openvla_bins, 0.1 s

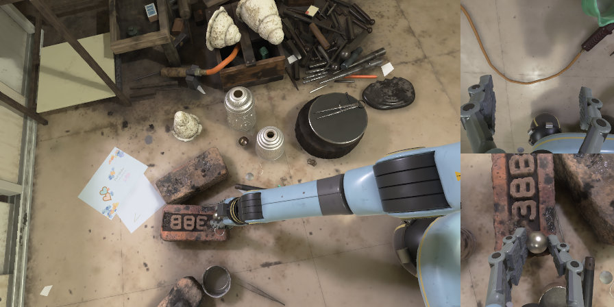R -35 186 834, -41 28 87, 6 -94 33, 30. L 142 639 381, 14 33 93, -18 -92 35, 104. Camera 931, -11 -34 -94

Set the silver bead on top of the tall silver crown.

130 121 118 128 130 131 55 128 128 128 128 128 128 255
